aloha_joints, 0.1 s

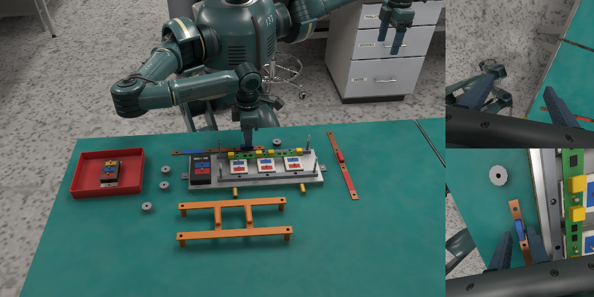R joints 97 49 -91 126 -83 90 14, 352 -161 42, 0 0 -100, 89 -45 0, 25. L joints 131 70 -100 109 114 -111 110, 362 339 207, 0 -3 -100, 92 -38 1, 80. Torso joints 241. Base. Camera 1085 -616 780, -66 34 -67, 49 87 -4
[2.284, 1.228, -1.746, 1.899, 1.996, -1.941, 1.914, 0.73, 1.702, 0.855, -1.592, 2.203, -1.453, 1.579, 0.240, 0.23, 0.241, 0.000, 0.000, 0.000]

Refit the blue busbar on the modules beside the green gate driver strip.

[2.284, 1.228, -1.746, 1.899, 1.996, -1.941, 1.914, 0.73, 1.689, 0.856, -1.600, 2.205, -1.470, 1.570, 0.239, 0.23, 0.241, 0.000, 0.000, 0.000]
